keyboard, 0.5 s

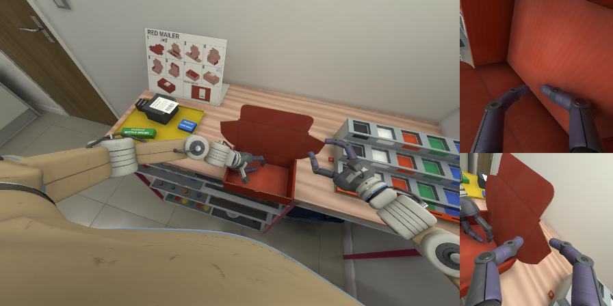R 273 435 294, -36 27 89, 77 -46 45, 44, tips 0 -31 146, 0 30 147. L 112 627 336, 65 73 20, -70 68 -21, 19, tips 0 16 144, 0 -19 146. Base. Head 17 57. Camera 1531, 0 84 54, 100 0 0

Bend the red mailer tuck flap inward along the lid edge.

R> a3 r21 w27 i14 q13 l7 L> z41
